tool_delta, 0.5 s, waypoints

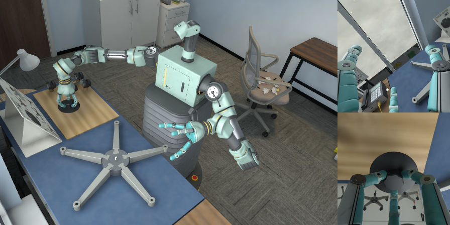R -439 1042 1175, 0 100 1, 21 1 -98, 35, tips 0 -25 146, 22 14 146, -22 13 146. L 103 805 749, -91 8 -40, -40 4 92, 142, tips 0 82 147, 71 -41 147, -71 -41 147. Base. Camera 1172, 8 66 75, 99 -12 0

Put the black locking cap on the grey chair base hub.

R605664497499500430485t500525487i470480480m529480480 L500500500500500500500m500500500 B500500500
